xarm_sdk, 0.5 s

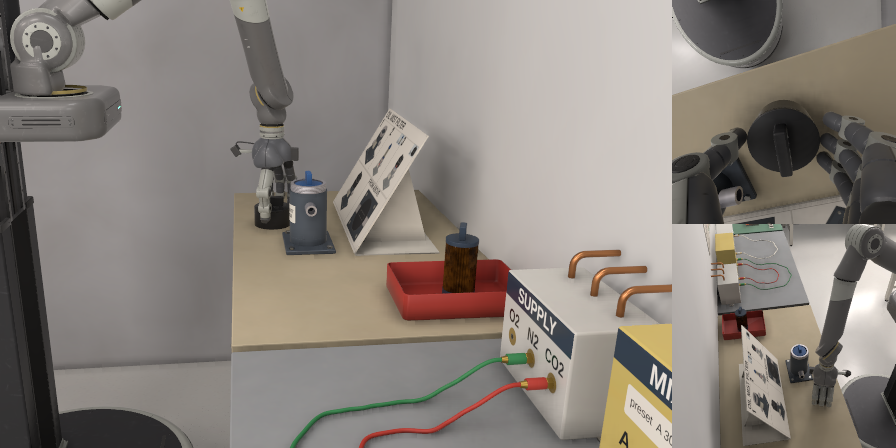R 504 173 46, 0 0 -100, 33 94 0, 98, tips 0 -62 176, 30 58 178, 0 59 178, -30 59 178. Base. Camera 430 -1439 508, 14 94 -30, 99 -14 2
arm.set_servo_cartesian([504.5, 172.5, 45.7, 180.0, -0.1, 160.8])
arm.set_gripper_position(546)
arm.move_thumb(0.0, -61.8, 176.0)
arm.move_index(30.3, 58.4, 177.9)
arm.move_middle(0.0, 59.4, 178.2)
arm.move_ring(-30.3, 58.6, 178.1)
base.move(0.0, 0.0, 0.0)

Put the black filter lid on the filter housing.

arm.set_servo_cartesian([503.8, 172.4, 39.3, 179.8, 0.1, 160.8])
arm.set_gripper_position(471)
arm.move_thumb(0.0, -52.9, 176.1)
arm.move_index(30.3, 49.4, 177.9)
arm.move_middle(0.0, 49.5, 177.9)
arm.move_ring(-30.3, 49.6, 178.1)
